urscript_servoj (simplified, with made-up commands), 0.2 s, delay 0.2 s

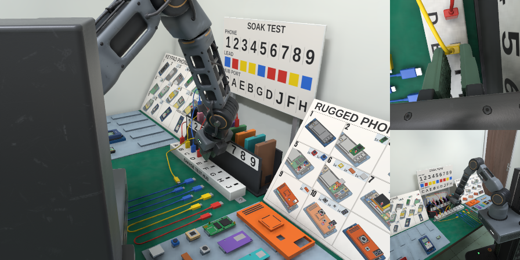R joints 60 41 113 67 31 -144, 361 -341 873, 50 8 -86, 37 -92 13, 15. Torso joints 548. Base. Camera -461 -154 1307, 90 -16 -39, -18 -98 0
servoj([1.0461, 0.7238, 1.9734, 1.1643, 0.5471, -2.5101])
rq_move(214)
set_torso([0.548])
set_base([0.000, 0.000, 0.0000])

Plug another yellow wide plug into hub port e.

servoj([1.0467, 0.7514, 1.9643, 1.1912, 0.5396, -2.5431])
rq_move(255)
set_base([0.000, 0.000, 0.0004])
